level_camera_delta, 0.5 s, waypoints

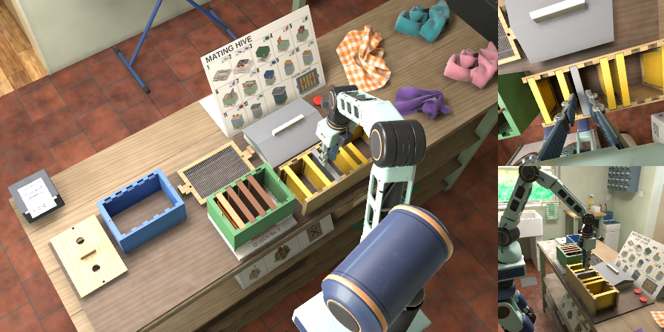R 263 1393 869, 0 100 -1, 82 1 57, 23. Base. Camera 2403, 1 86 51, 100 -2 0

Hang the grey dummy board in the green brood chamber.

R498527500
